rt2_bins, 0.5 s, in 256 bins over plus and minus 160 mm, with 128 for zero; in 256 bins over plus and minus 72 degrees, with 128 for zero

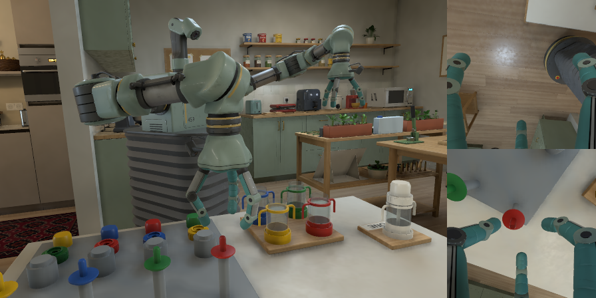R 553 -438 164, 0 1 -100, 60 80 0, 63, tips 0 -40 146, 34 20 146, -34 20 146. L 526 338 337, 0 0 -100, 0 -100 0, 142, tips 0 82 147, 71 -41 147, -71 -41 147. Base. Camera 858 -842 373, -60 78 -17, 80 60 -4

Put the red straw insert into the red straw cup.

0 127 121 125 127 128 127 141 128 128 128 128 128 128 128 128 128 128 128 128 128 128 128 0 128 128 128 128 128 128 128 128 128 128 128 128
